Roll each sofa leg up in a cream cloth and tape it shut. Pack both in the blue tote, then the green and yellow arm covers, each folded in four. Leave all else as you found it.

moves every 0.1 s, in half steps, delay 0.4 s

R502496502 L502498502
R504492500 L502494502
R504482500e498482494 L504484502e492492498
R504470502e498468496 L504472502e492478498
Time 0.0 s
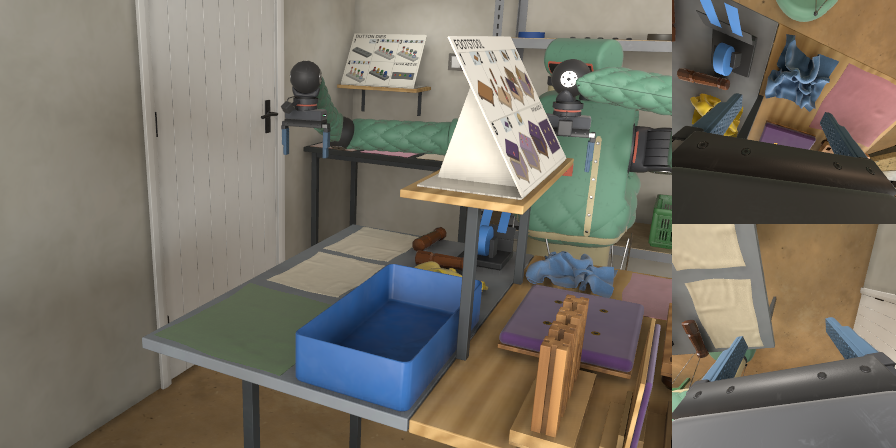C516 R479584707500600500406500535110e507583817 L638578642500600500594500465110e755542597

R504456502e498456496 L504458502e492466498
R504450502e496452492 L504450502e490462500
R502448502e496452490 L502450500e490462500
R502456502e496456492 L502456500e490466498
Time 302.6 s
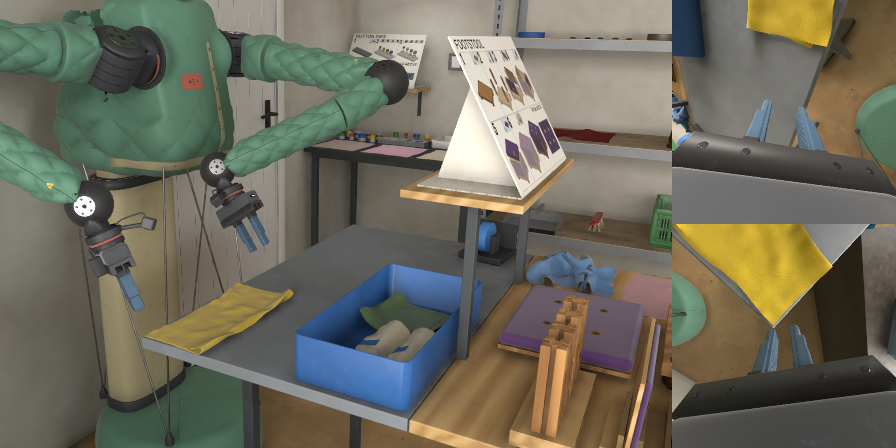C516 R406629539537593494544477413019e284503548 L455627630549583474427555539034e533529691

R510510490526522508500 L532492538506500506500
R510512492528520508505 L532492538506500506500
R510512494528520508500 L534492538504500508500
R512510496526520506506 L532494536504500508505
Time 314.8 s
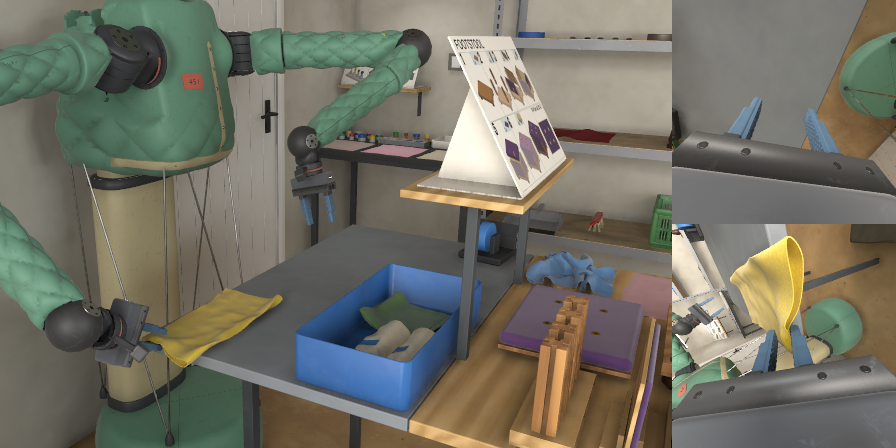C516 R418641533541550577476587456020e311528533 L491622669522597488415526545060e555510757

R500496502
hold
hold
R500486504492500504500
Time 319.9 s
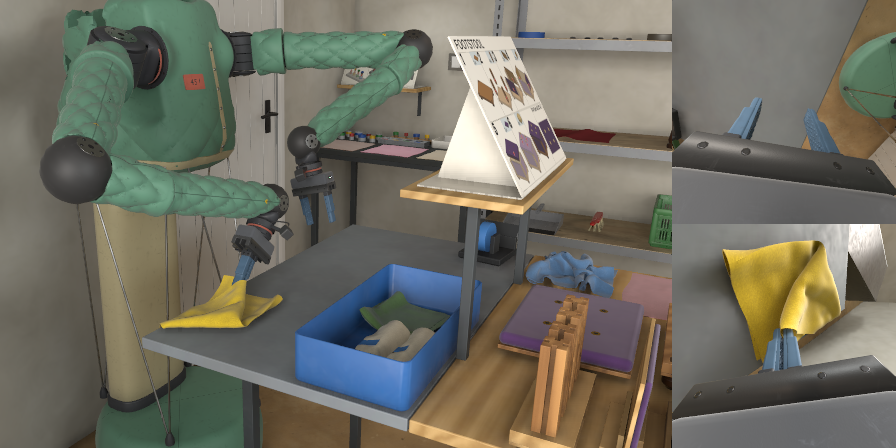C516 R446638589471575441467434432002e386557530 L491622669522597488415526545060e555510756

R500498502
R500498502498500500512
R502496504
R502496508500500500516e520492502
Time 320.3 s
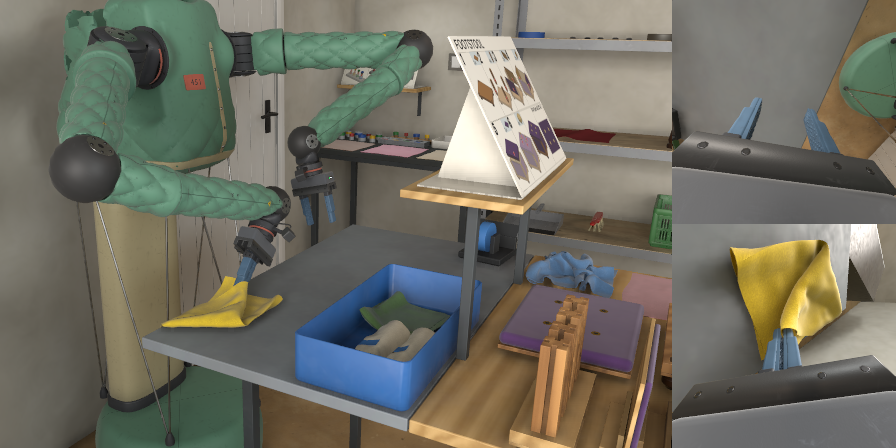C516 R447639590470575440467433433002e389557530 L492622669522597488415526545060e555510756

R502496508e524484500
R502496506e524482500
R502496510e524488502
R506494518502500498500e528486502
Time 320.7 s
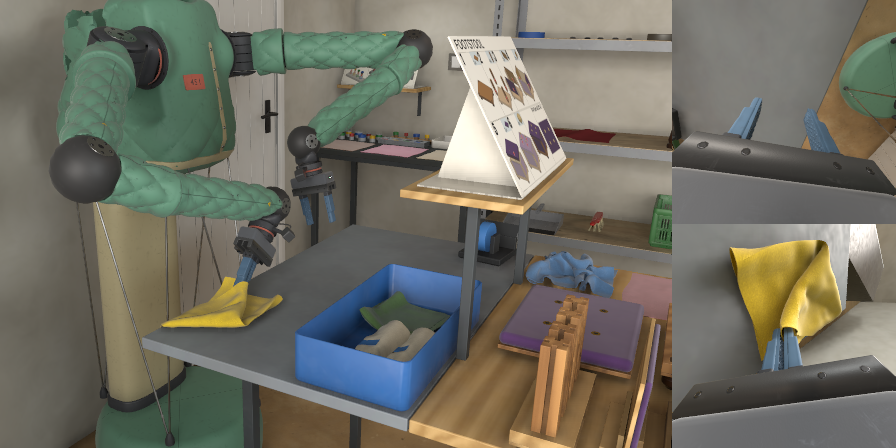C516 R447639590470574440467433433012e389557530 L492622669522597488415526545060e555510756

R512494526508500496500e532480502
R514492528510500496500e534470500
R514486528514500494500e528458496
R514480528518500490504e512452490
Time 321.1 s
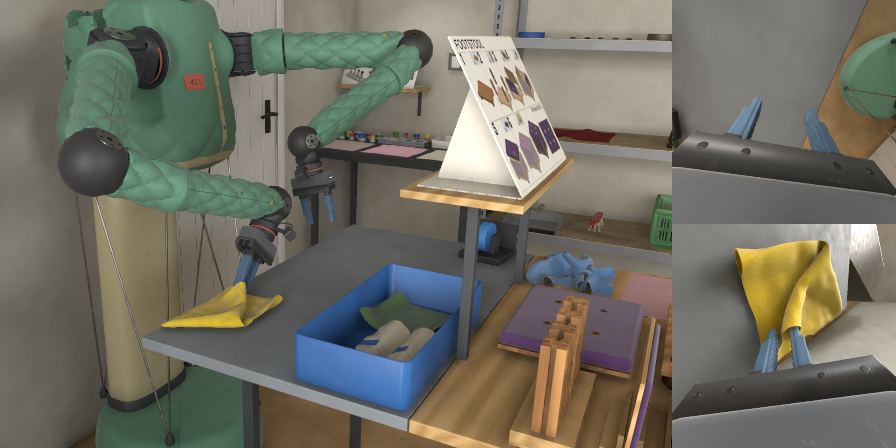C516 R447639592470574440467433433018e393554530 L492622669522597488415526545060e555510756

R510472520522500488500e484458486
R504462512526500486508e454462481
R496456498530500486500
R490454488530500486510
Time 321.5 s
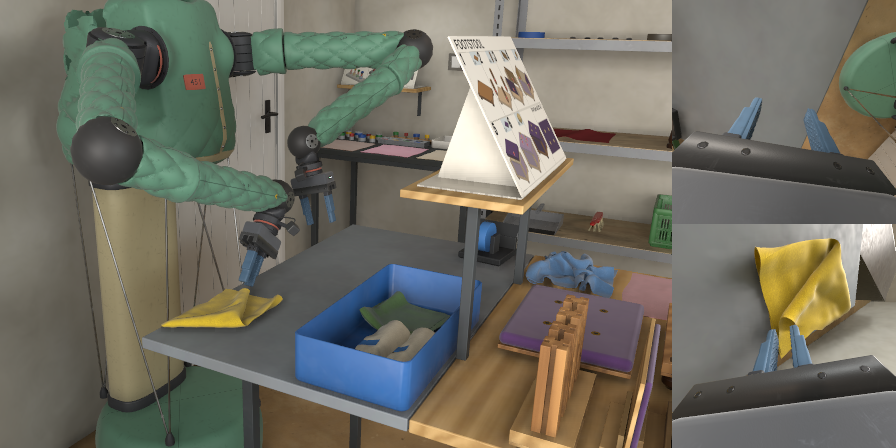C516 R450637597473580446465440428018e399547530 L492622669522597488415526545060e555509756

R484456478528502486500
R484456470528502484505
R480462466528500486500
R478468464526500486500
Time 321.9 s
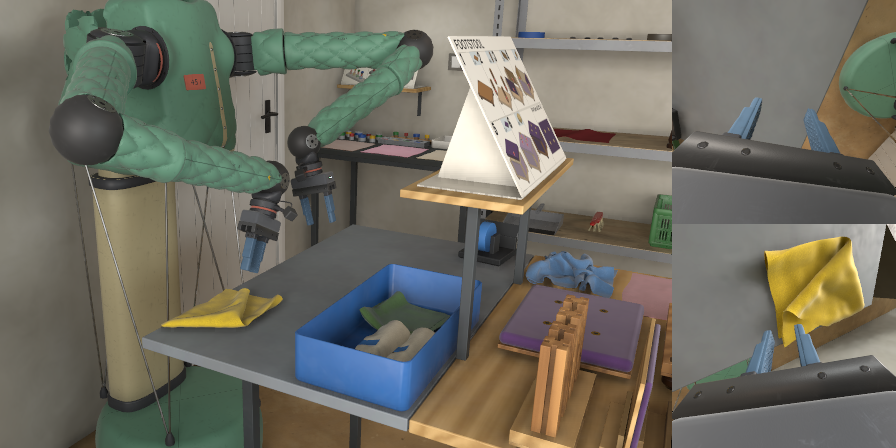C516 R451630599481591463460458418030e389538526 L492622669522597487415526546060e555510756

R480478468522500488500
R484486474518500490500
R490492484512500494500
R496496496
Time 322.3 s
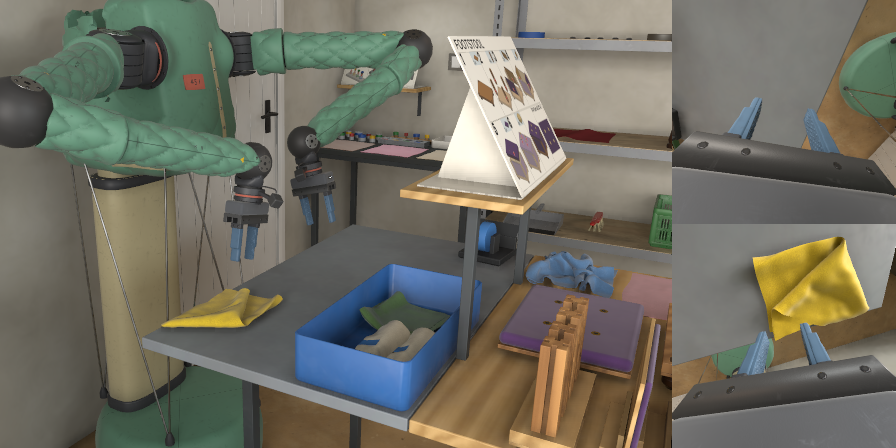C516 R448621592491598483456481412045e362531522 L491622669522597488415526546060e555510756

hold
hold
hold
hold
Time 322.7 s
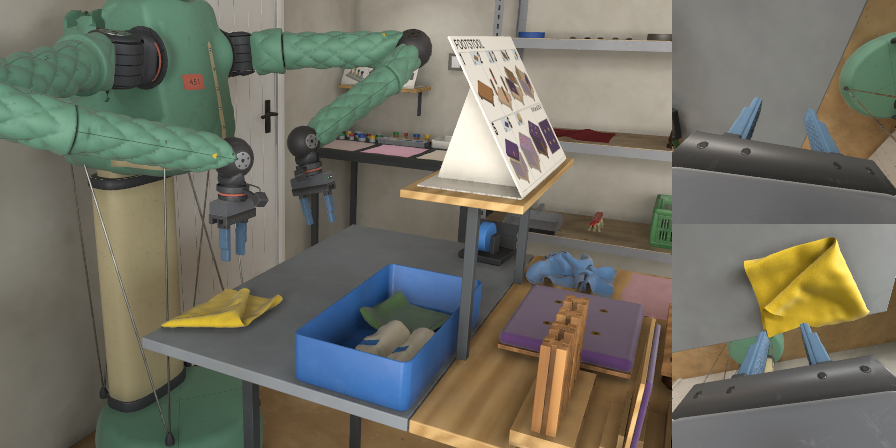C516 R445618586498600497456496410045e344527523 L491622669522597488415526545060e555510756

hold
R498498504
R498498504
hold
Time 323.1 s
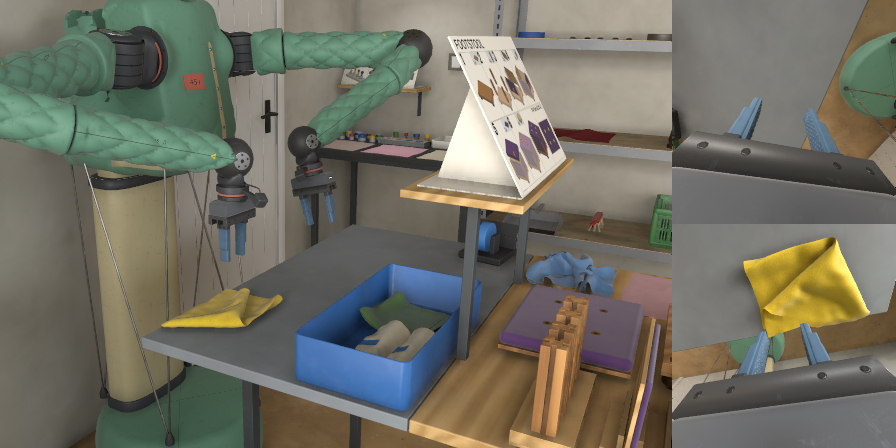C516 R445619586498600497456497410045e343527524 L492623669522597488415526545060e555510756

hold
R494498496496494498500
R490500490494488496500
R488502486492484494500
R486502486490484494500
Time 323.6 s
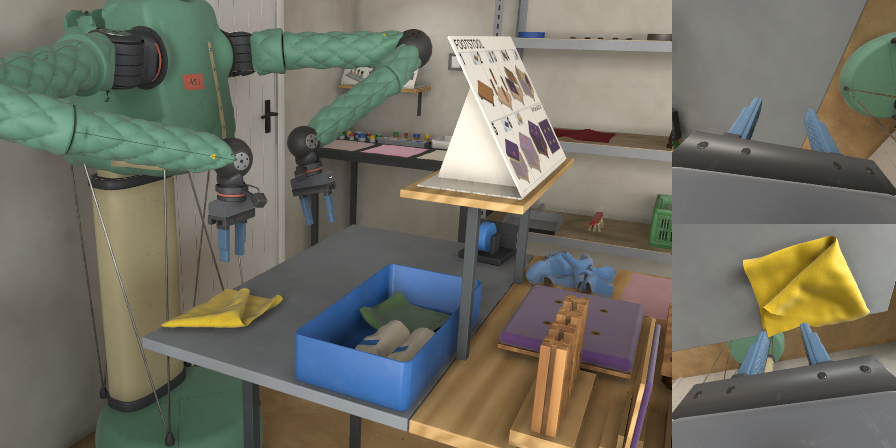C516 R444619586498600497456497410045e343527524 L491622669522597488415526546060e555510756

R484502486488482494500
R486502484488480492500
R484504482488478492500
R482504482488478492500
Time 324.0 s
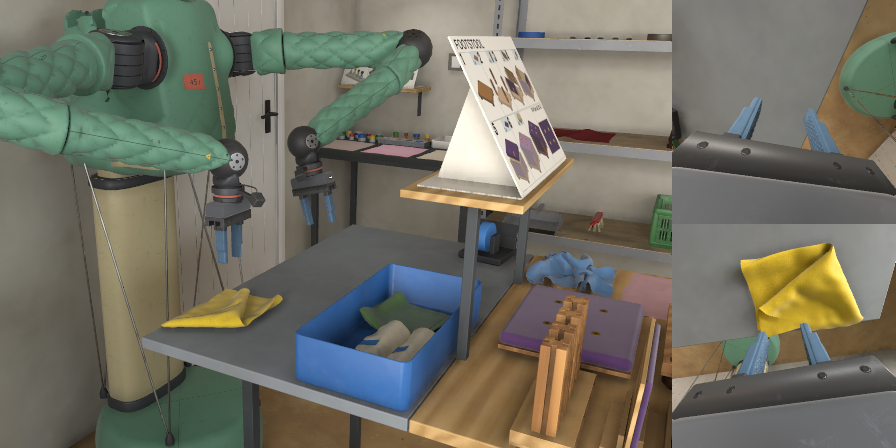C516 R443619584501600493462494407045e340527524 L491622669522597488415526545060e555510756

R480504482486476492500
R480504482486474492500
R480506482486474492500
R478506482484474490500
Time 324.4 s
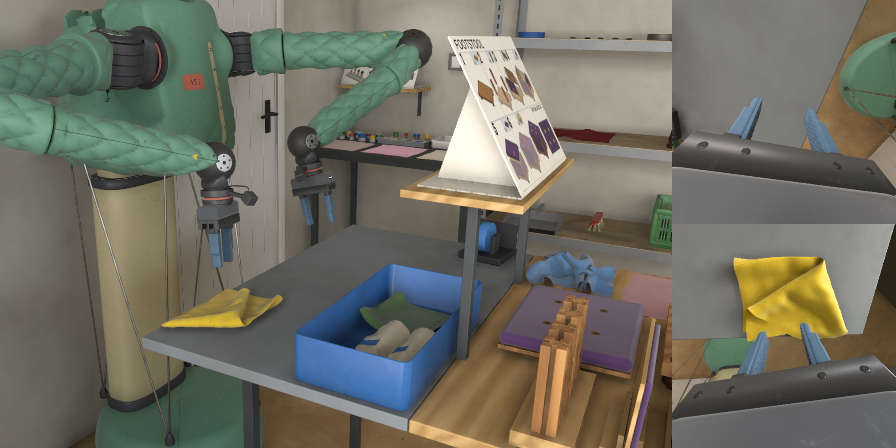C516 R440621580508599486476488404045e333527525 L492622669522597488415526545060e555510756

R476506482484474490500
R476506482484474490500
R476506482484472490500
R474508484484470490500
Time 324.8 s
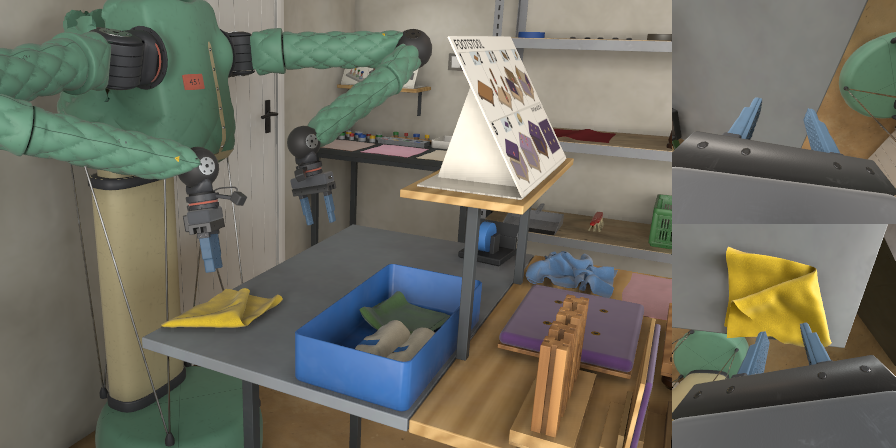C516 R436622575518596479494479402045e324526528 L491622669522597488415526545060e555510756

R474510484484470490500
R476508486484470488500
R474508488484470488500
R472508488482470490503
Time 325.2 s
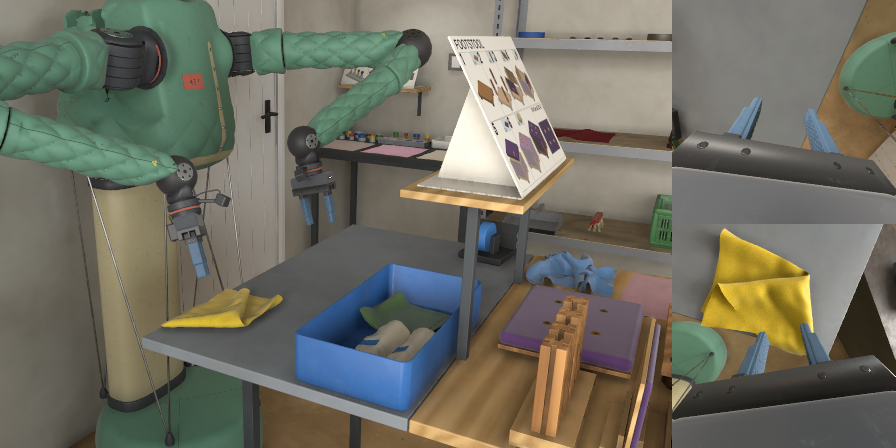C516 R431624571530591472511468406045e312524532 L491622669522597488415526546060e555510756

R472510488482470490500e456488527
R472510490484470488506
R472510492484470488500
R472512494482470490503
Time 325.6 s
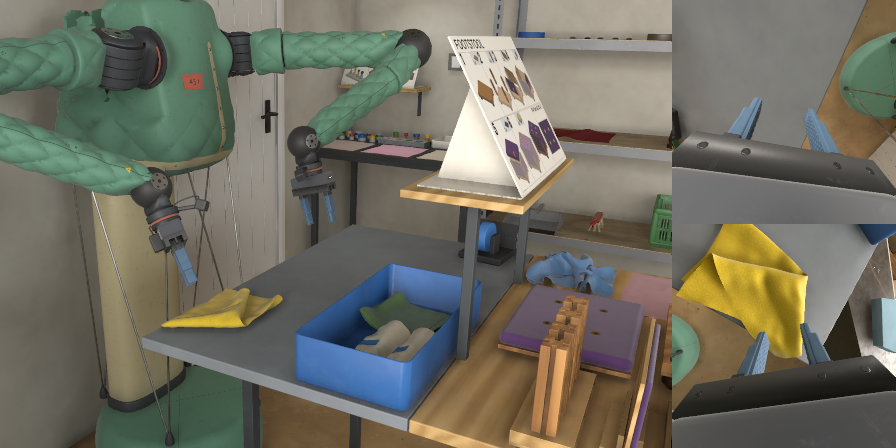C516 R425627567544585470529455415045e300521537 L491622669522597488415526546060e555510756

R472512496482470490500 L500498502
R472512498484470490503
R472512500484470490500
R476512500486474490500
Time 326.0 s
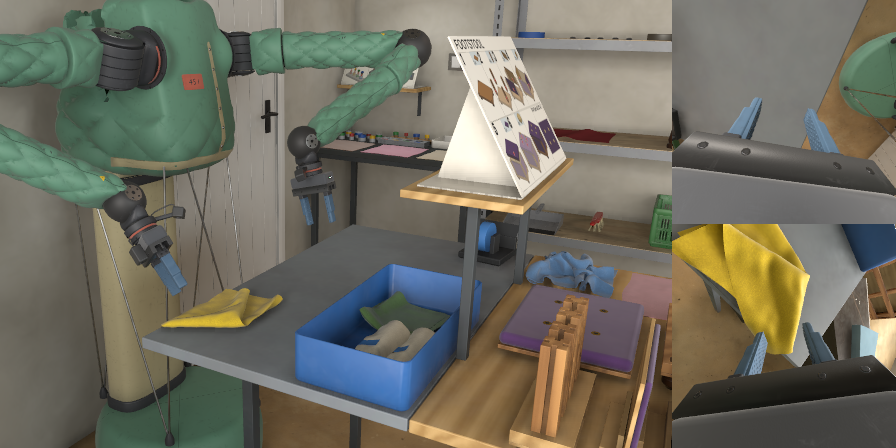C516 R420629564557577472542443430051e290517543 L491622669522597488415526545060e555510756

R484506500492484494500
hold
hold
hold
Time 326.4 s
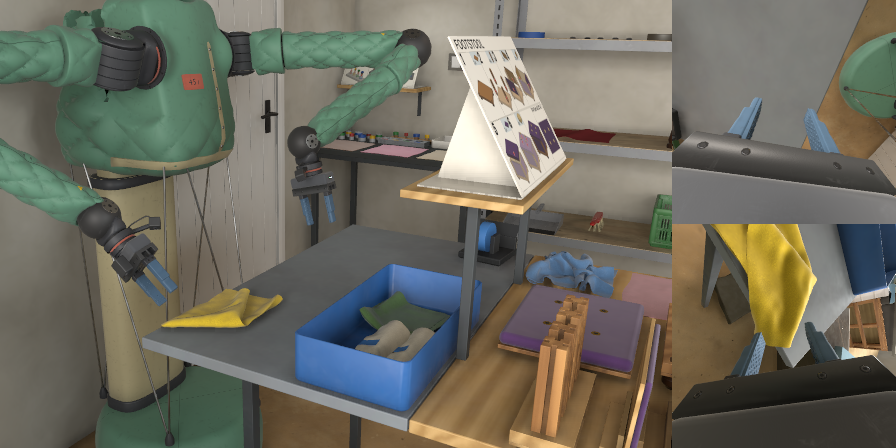C516 R414633563569569477552431449057e283515548 L492622669522597488415526546060e555510756

R500498504
R498498504498498498503
R490504502494490496500e504496496
R480510504488480494503e502494498
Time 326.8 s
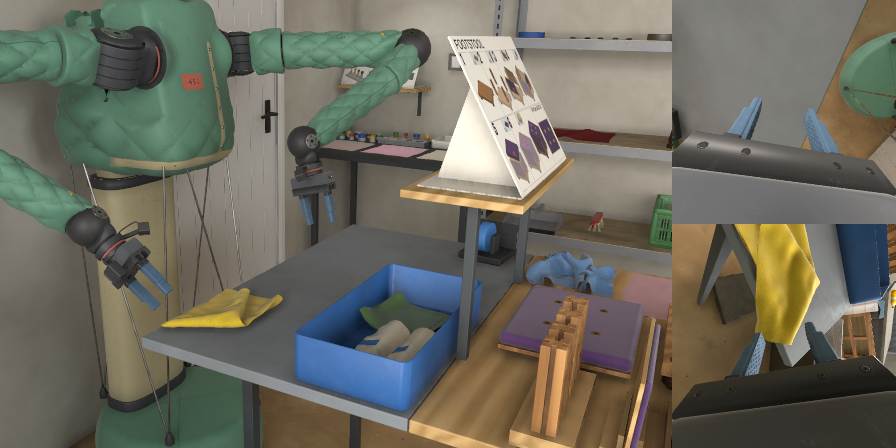C516 R412634563572566479553428455057e280514550 L491622669522597488415526545060e555510757

R476514506486476492500e502498500
R478516508486474490503e500500498
R480516510486474492500e506504496
R482514512486476492503e514502490
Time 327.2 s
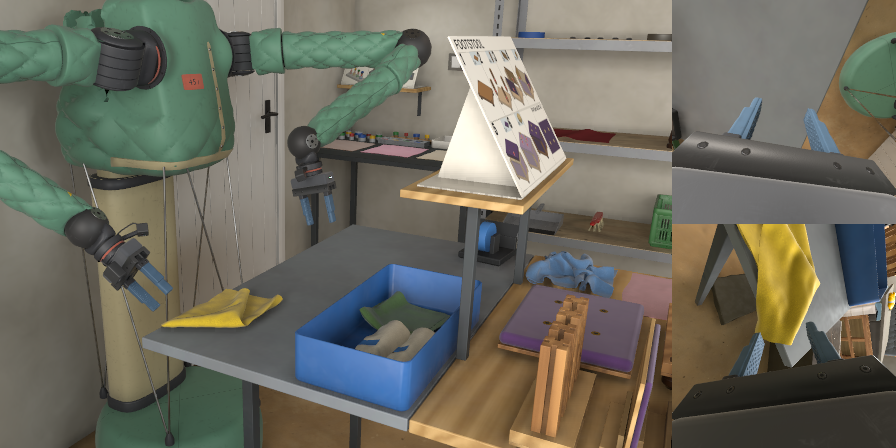C516 R411635563574565481553426458060e280514550 L492622669522597488415526546060e555510756

R484514514488478492500e518502486
R486514514490480492503e524502482
R490512514490482494500e530500478
R494514514490482494503e532504476
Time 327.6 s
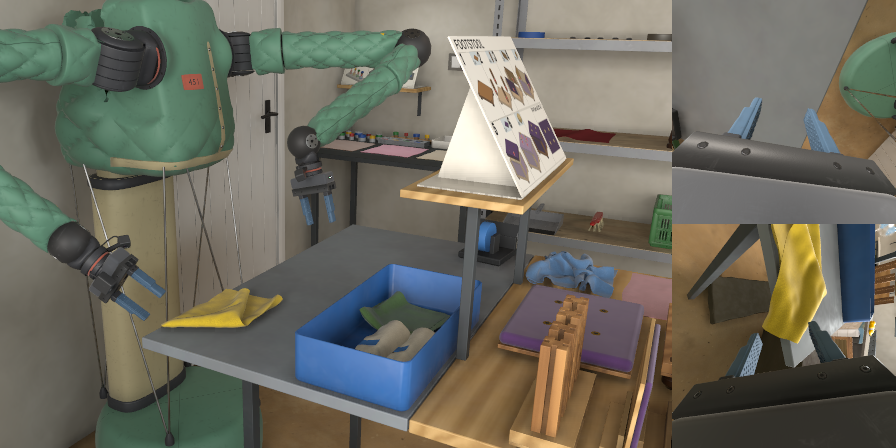C516 R406639564581558489555420477066e280513550 L491622669522597488415526545060e555510756

R496512514490484494500
R498508514492486496500
R498502510496492498500
hold
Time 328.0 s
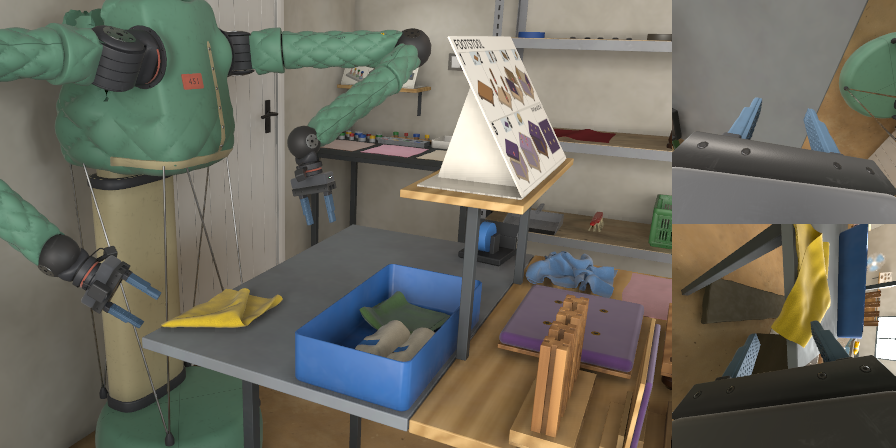C516 R403642566585553497552415492072e283512548 L492622669522597488415526545060e555510756

hold
R500498502
hold
hold
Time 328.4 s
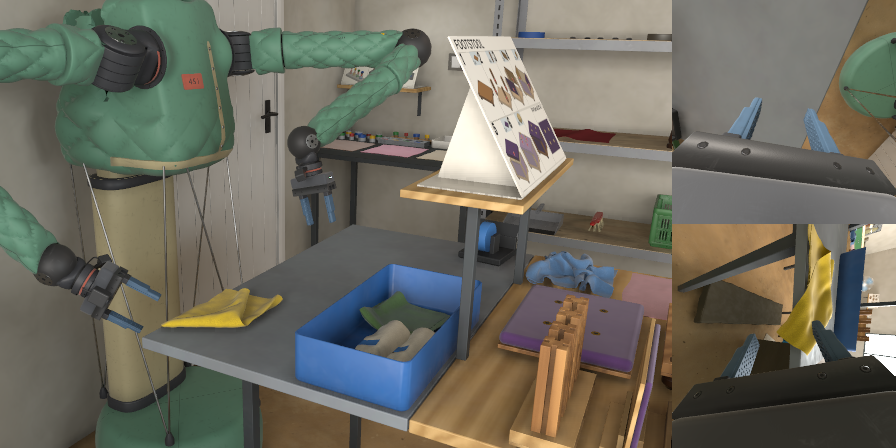C516 R403645569587550503550413501075e287514545 L492622669522597488415526546060e555510756

hold
R502496502
hold
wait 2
R506500496500498494508
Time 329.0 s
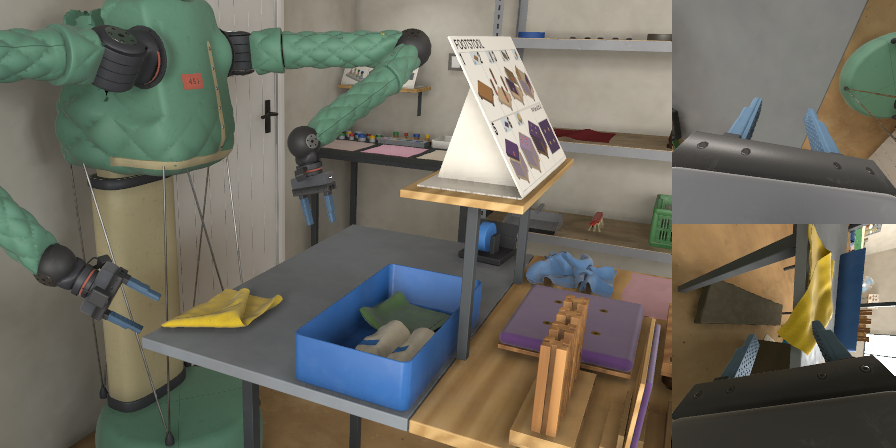C516 R403645569587550503550413501075e287514545 L492622669522597488415526545060e555510756

R512504492500496490516
R518506490500496486500
R520504488500494484510
R526504488500492480500
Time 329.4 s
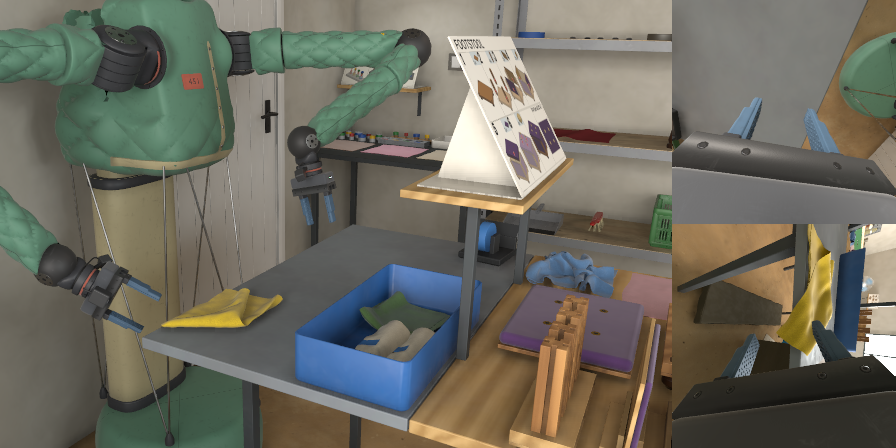C516 R403645568587550503549413501075e287514545 L492622669522597488415526545060e555510756

R528502488502494480500
R532500490502494480500
R532498492500494482500
R530498496500496488500
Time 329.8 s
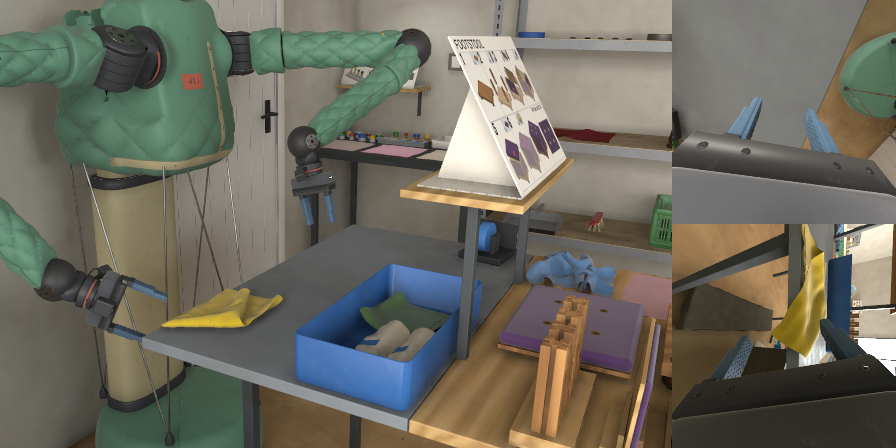C516 R407646566592540507540408503095e292517542 L492622669522597488415526546060e555510756

R528498498
R524498498
R518496500
R508488502
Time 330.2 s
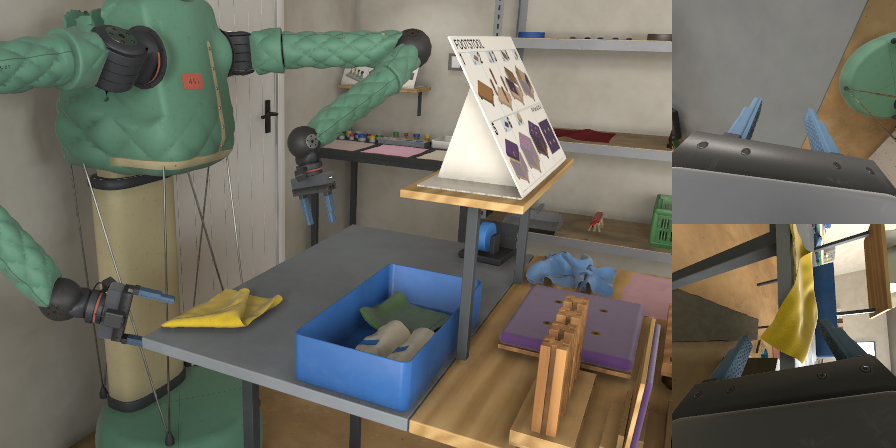C516 R414647563596526512526404503095e300523537 L492622669522597488415526546060e555510756

R500482504498502500490
R490486506
R484490510500500500482
R482492510
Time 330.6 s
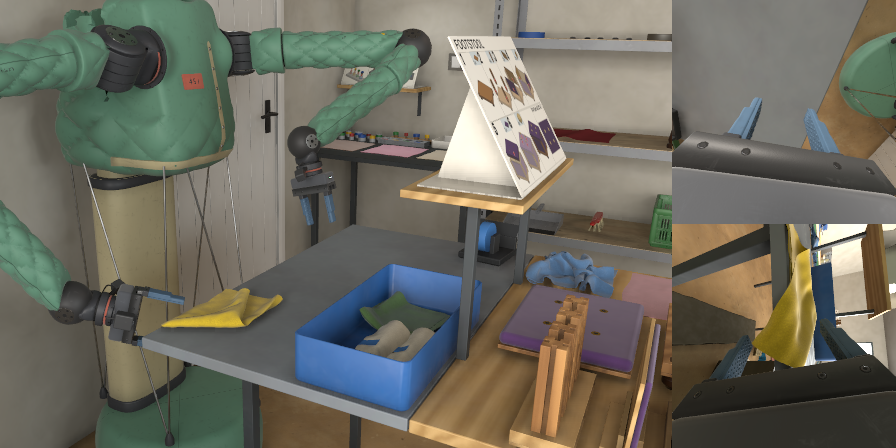C516 R419647563596525512525403503095e304526536 L492622669522597488415526545060e555510756

R480492510500500500486
R480490510
R482488510500500500486
R486488508
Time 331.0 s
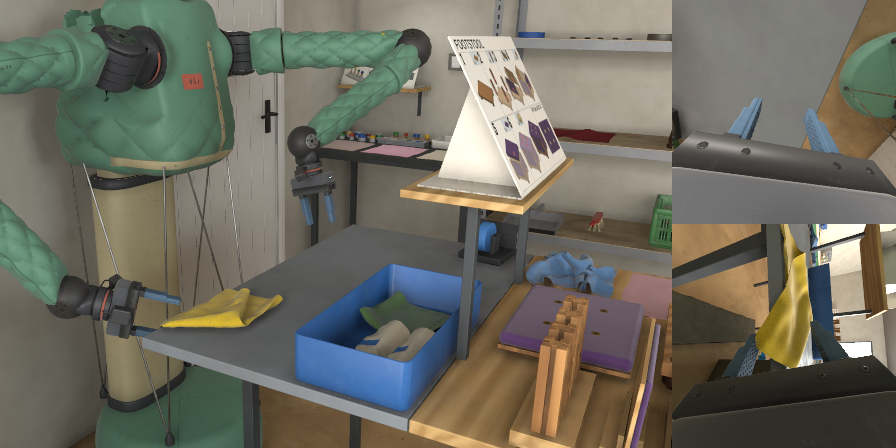C516 R418645564596526511525403503072e301524537 L491622669522597488415526545060e555510756

R490488506500498500487
R492488504
R494488502
R496492502
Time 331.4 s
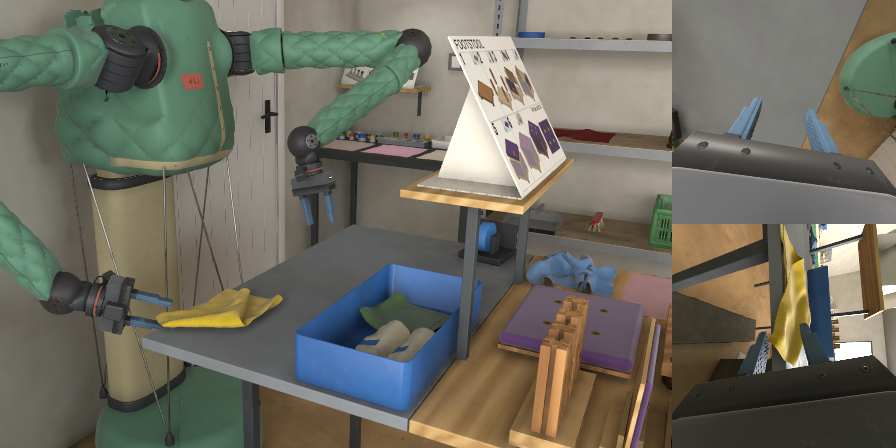C516 R413643565596526511526403503044e298522538 L492622669522597488415526545060e555510756

hold
hold
hold
R498500502500500500485
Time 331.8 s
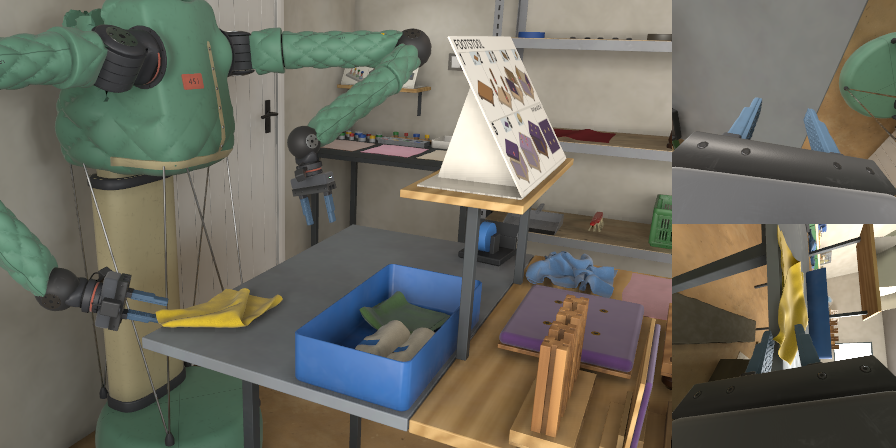C516 R412641566596526512526403503030e296520540 L492622669522597488415526545060e555510756

R496504502500500500470
R494506502
R494504502
R498502504
hold
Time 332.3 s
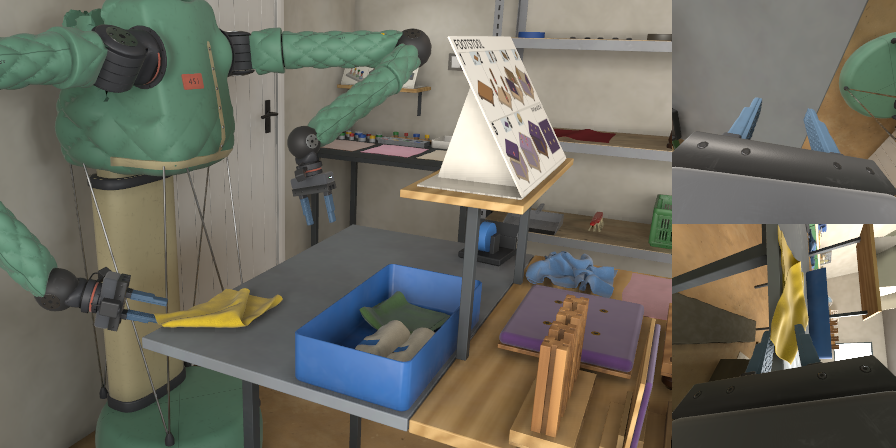C516 R411642565596526512526403503030e296520540 L492622669522597488415526545060e555510756

hold
R498496502
hold
hold
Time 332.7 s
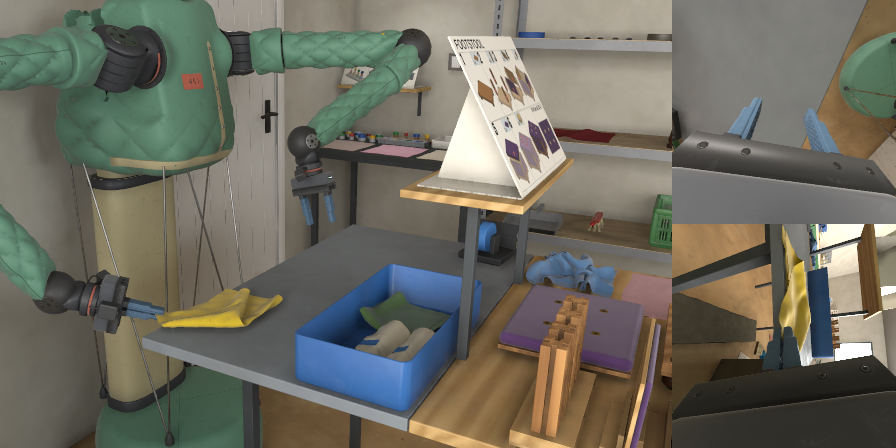C516 R411643566596526512526403503002e297520539 L492622669522597488415526545060e555510756

R502490504498502508500
R506482504498506516500
R514474504498510522500
R520470506498512524500
R522472510498514522500
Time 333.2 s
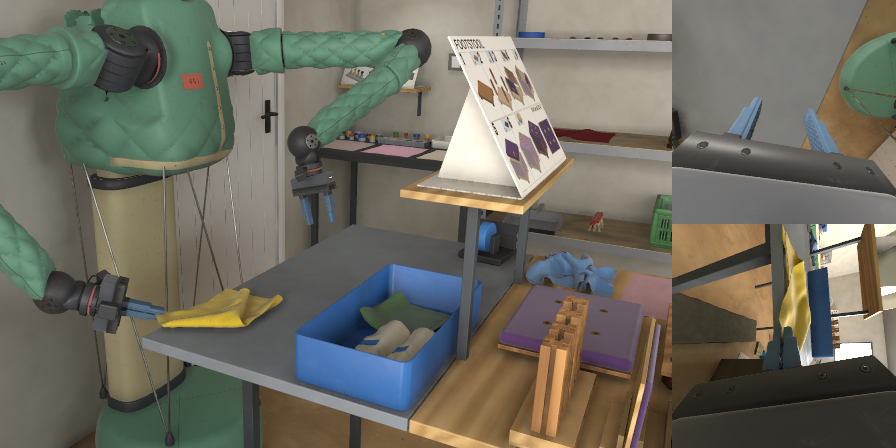C516 R410643565596526512526403503002e297520539 L492622669522597488415526545060e555510756

R524476512500516520500
R526478512500516518500
R528478514500516516500
R530480518502516516500e526502482 Le498500496
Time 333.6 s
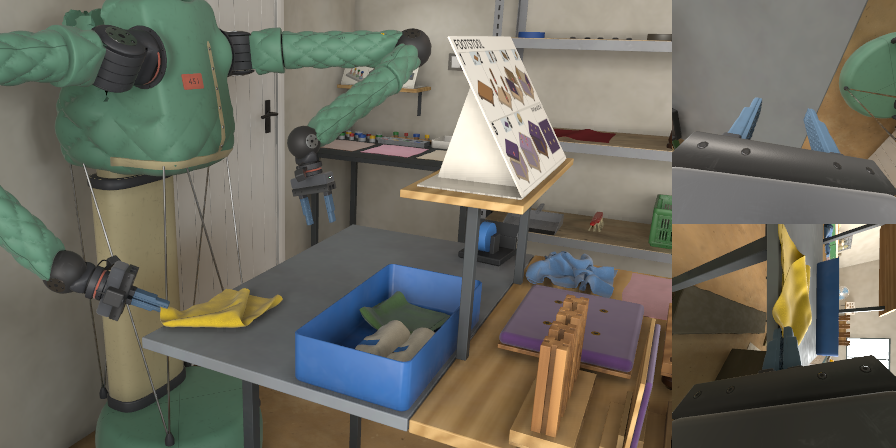C516 R413639566592540505540408502002e291516542 L491622669522597488415526545060e555510757

R532482518502518516500e536506480
R540484527504522518500e544522473
R548484533504526518500
R548492537504530516500
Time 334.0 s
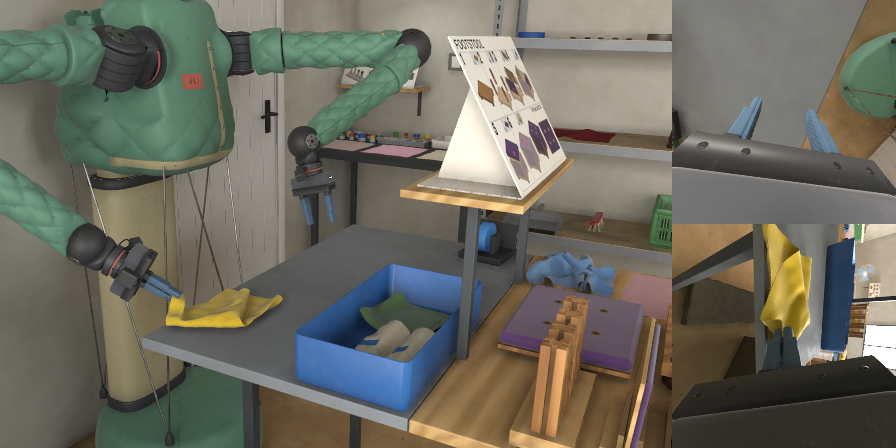C516 R419634568585552495552415497002e290515543 L492622669522597488415526545060e555510756

R543500541504532516500
R541504545504532514500
R537506544504532512500e586580471
R524504532504522508500
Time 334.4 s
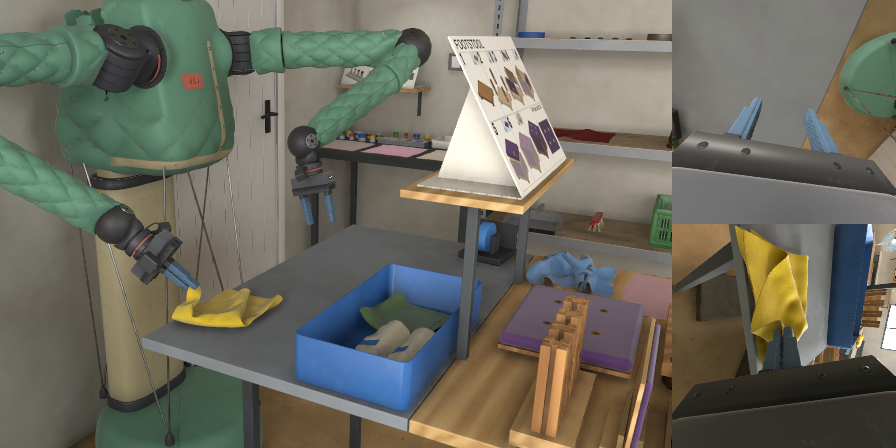C516 R428631573577562483561422486002e298518538 L492622669522597488415526545060e555509756

hold
hold
hold
hold
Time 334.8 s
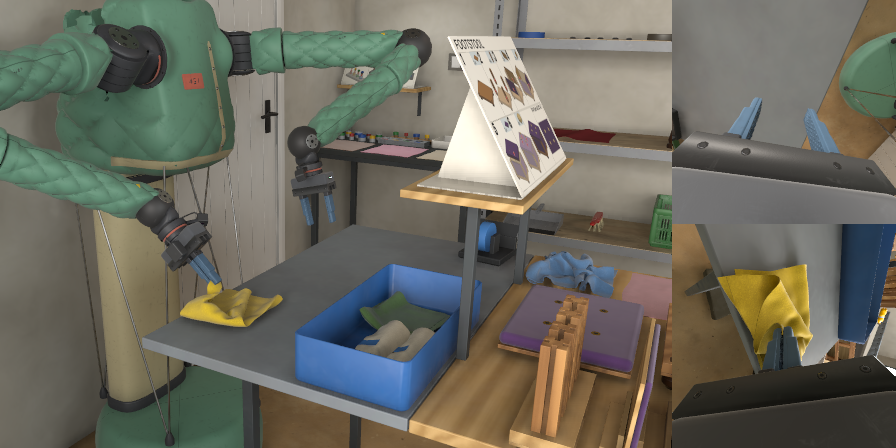C516 R437632582564570469563429469002e315533532 L492622669522597488415526546060e555509756

hold
hold
R500490498500494502500 L490496492498502500500
R498482494500488502500 L478494480496506498497
